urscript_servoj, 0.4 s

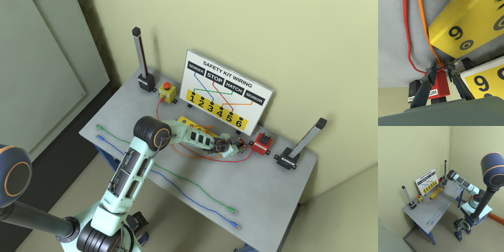R joints -30 62 -26 93 -14 -9 48, 726 66 847, 65 -10 -75, 16 99 0, 28. Torso joints 412. Base. Camera 197 -212 2088, 28 37 -89, 81 -58 1
servoj([-0.5157, 1.0840, -0.4612, 1.6205, -0.2433, -0.1556, 0.8329])
rq_move(203)
set_torso([0.412])
set_base([0.000, 0.000, 0.0000])

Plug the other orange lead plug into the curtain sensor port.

rq_move(255)
set_base([0.000, 0.000, -0.0002])
